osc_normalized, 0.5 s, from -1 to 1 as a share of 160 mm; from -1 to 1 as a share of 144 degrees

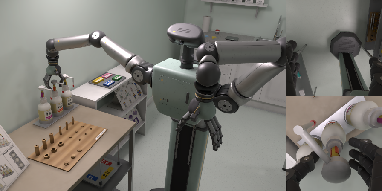R 201 -850 224, 4 -1 -100, 94 -35 4, 54, tips 0 -36 145, 23 34 146, 0 35 146, -23 34 146. L 425 233 420, 0 0 -100, 0 -100 0, 126, tips 0 76 145, 23 -74 147, 0 -74 147, -23 -74 147. Base. Camera 1174 481 940, -75 -49 -44, -56 82 5

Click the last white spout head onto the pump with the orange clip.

[0.019, 0.027, 0.456, 0.000, 0.000, 0.000, 0.10, 0.000, -0.010, 0.000, 0.000, 0.011, 0.000, 0.000, 0.010, 0.001, 0.000, 0.010, 0.000, 0.000, 0.002, 0.000, 0.000, 0.000, 0.000, -1.00, 0.000, 0.000, 0.000, 0.000, 0.000, 0.000, 0.000, 0.000, 0.000, 0.000, 0.000, 0.000, 0.000, 0.000, 0.000]
